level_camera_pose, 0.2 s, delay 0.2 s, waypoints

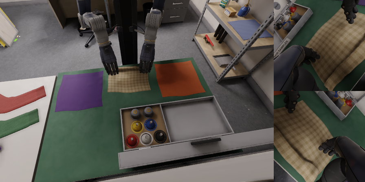R -145 583 550, -3 99 15, 37 15 -92, 89, tips 15 -5 124, 21 98 126, 4 99 125, -13 99 121, -28 99 105. L 35 584 561, -2 99 14, 20 -14 97, 89, tips 15 5 124, 21 -99 126, 4 -99 125, -12 -99 121, -28 -98 105. Base. Camera 638, -1 84 54, 100 1 0
R464646387497599515537515408089t500500500i500500500m500500500r500500500l500500500 L509646390498599514520486597089t500500500i500500500m500500500r500500500l500500500 B500500500

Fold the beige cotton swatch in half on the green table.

R464645383498600508535508407089r500499500 L509645386499600508519492598089
